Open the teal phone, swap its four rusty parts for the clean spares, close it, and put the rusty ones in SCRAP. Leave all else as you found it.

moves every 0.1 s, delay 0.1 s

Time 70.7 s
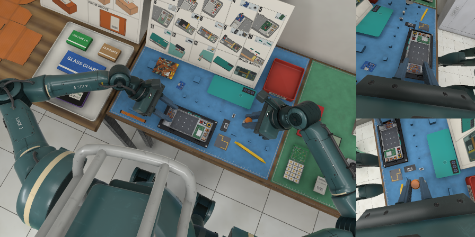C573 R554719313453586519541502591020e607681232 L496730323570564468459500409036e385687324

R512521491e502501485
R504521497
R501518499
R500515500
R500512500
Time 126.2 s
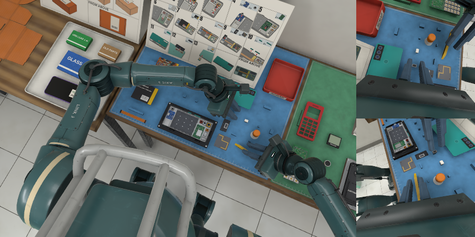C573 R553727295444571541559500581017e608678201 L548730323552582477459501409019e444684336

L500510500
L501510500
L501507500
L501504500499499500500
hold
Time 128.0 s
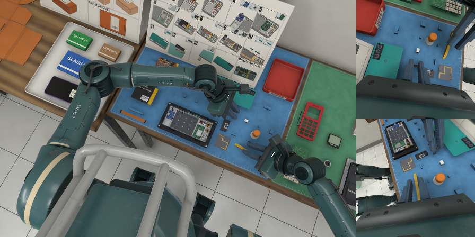C573 R553727295444571541559500581017e608678201 L548730323553582477460500408012e444685336

L476495485
L469499480501500500500
L466501477
L467501478500499500500
L472501481
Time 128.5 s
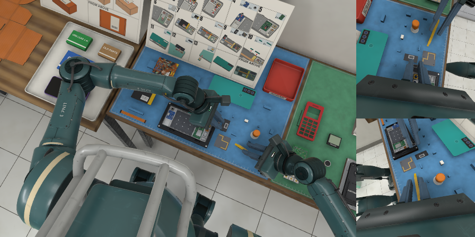C573 R553727295444571541559500581017e608678201 L532728312553582478460501408012e431683338

L477501485
L485504490
L493507495
L498507498
hold
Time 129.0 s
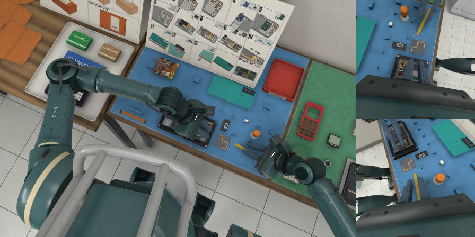C573 R553727295444571541559500581017e608678201 L524730306553582478461501408012e422684337

hold
L500500500
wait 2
L501500500500501500500
hold
L501501500500501500500
L500502500
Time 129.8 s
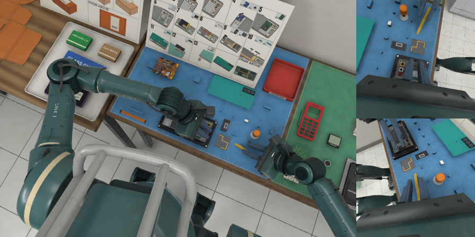C573 R553727295444571541559500581017e608678201 L524730306553582478460501408012e422685337

L500503500
hold
L500501500
L500501500
hold
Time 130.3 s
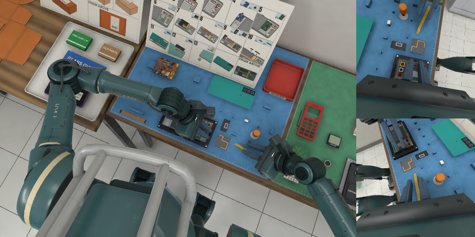C573 R553727295444571541559500581017e608678201 L524731306553582477459501409012e422685337

hold
L500501500500500500505
hold
hold
hold
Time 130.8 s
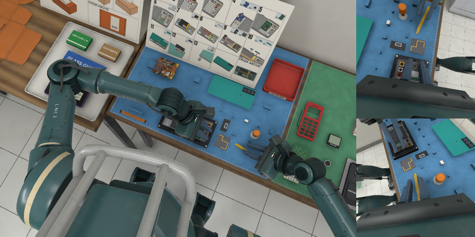C573 R553727295444571541559500581017e608678201 L524731306553582477459501409017e422686337

hold
hold
L501500502
L500498501
L500497501
L500496500
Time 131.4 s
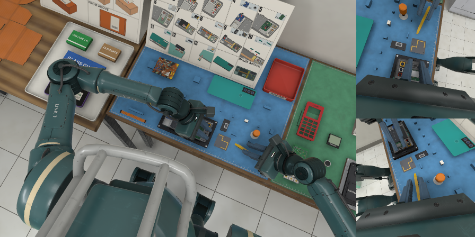C573 R553727295444571541559500581017e608678201 L524731306553582477459501409017e422685337

hold
L500499500
hold
hold
L501500500500500500483
L501501499
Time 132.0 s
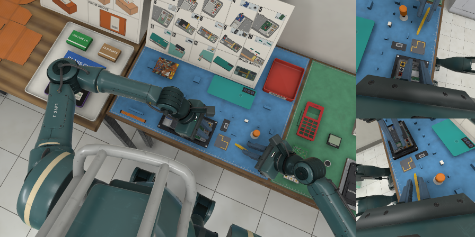C573 R553727295444571541559500581017e608678201 L524730307553582477459501409017e422685337

L501501499500501500500
hold
L500502500
L500504500
L500504500
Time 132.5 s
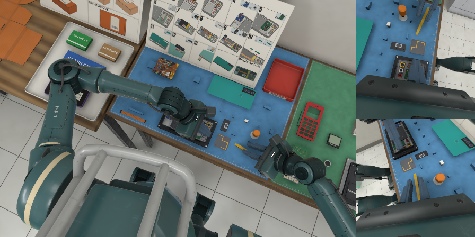C573 R553727295444571541559500581017e608678201 L524731306552582477459501409000e423685337

L500503500
L500504500
hold
hold
hold
L500501500
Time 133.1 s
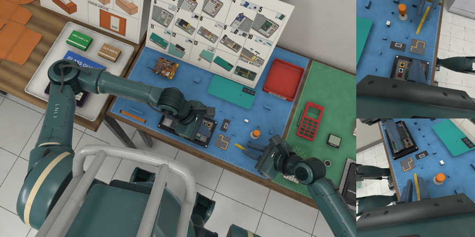C573 R553727295444571541559500581017e608678201 L524731306553582477459501409000e423686337

L500498500
L500495500
L500492500
hold
hold
